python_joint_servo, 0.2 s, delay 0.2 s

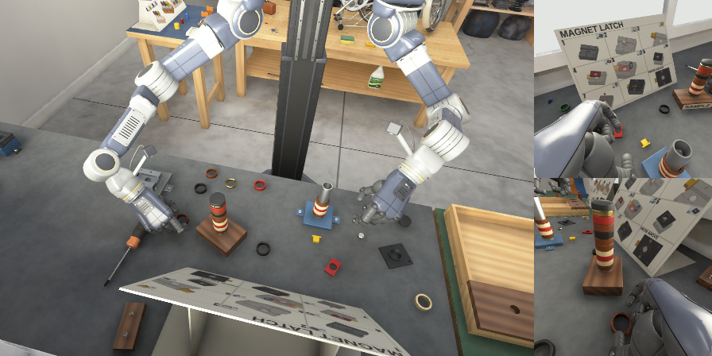R joints 57 61 -73 45 105 -79 -48, 523 -332 14, -30 42 -86, 82 58 0, 25, tips 17 19 107, 17 75 108, 6 43 74, -10 40 66, -22 39 59. L joints 46 56 -67 88 74 -66 18, 544 100 133, -18 -48 -86, -94 34 0, 26, tips 17 -18 106, 16 -75 108, 6 -43 74, -10 -40 66, -21 -39 60. Torso joints 605. Base. Camera 953 -118 703, -65 1 -76, -4 100 5
right.servo_j([1.002, 1.063, -1.276, 0.788, 1.841, -1.375, -0.834])
right.gripper.move(0.025)
right.move_thumb(0.017, 0.019, 0.107)
right.move_index(0.017, 0.075, 0.108)
right.move_middle(0.006, 0.043, 0.074)
right.move_ring(-0.010, 0.040, 0.066)
right.move_little(-0.022, 0.039, 0.059)
left.servo_j([0.810, 0.977, -1.165, 1.535, 1.284, -1.144, 0.313])
left.gripper.move(0.026)
left.move_thumb(0.017, -0.018, 0.106)
left.move_index(0.016, -0.075, 0.108)
left.move_middle(0.006, -0.043, 0.074)
left.move_ring(-0.010, -0.040, 0.066)
left.move_little(-0.021, -0.039, 0.060)
torso.move(0.605)
base.move(0.000, 0.000, 0.000)

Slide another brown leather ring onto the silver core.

right.servo_j([0.986, 1.049, -1.270, 0.752, 1.837, -1.370, -0.864])
right.gripper.move(0.017)
right.move_thumb(0.017, 0.023, 0.107)
right.move_index(0.017, 0.067, 0.108)
right.move_little(-0.021, 0.039, 0.059)
left.gripper.move(0.025)
left.move_ring(-0.010, -0.041, 0.065)
